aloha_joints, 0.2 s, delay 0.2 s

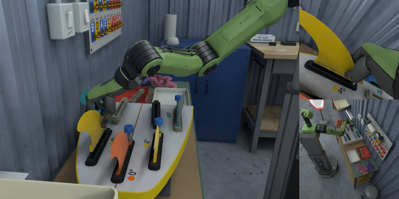R joints 23 41 78 -85 60, 521 -563 160, 0 -10 -99, 31 -95 10, 0, tips 15 38 123, 24 53 126, 6 52 124, -10 43 55. Torso joints 778. Base. Camera 1029 -139 485, -82 -44 -36, -48 88 1
[0.408, 0.714, 1.367, -1.487, 1.047, 0.00, 0.015, 0.038, 0.123, 0.024, 0.053, 0.126, 0.006, 0.052, 0.124, -0.010, 0.043, 0.055, 0.778, 0.000, 0.000, 0.000]

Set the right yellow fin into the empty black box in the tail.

[0.405, 0.710, 1.359, -1.477, 1.050, 0.00, 0.024, 0.083, 0.093, 0.015, 0.022, 0.107, 0.004, 0.029, 0.108, -0.010, 0.043, 0.056, 0.778, 0.000, 0.000, 0.000]
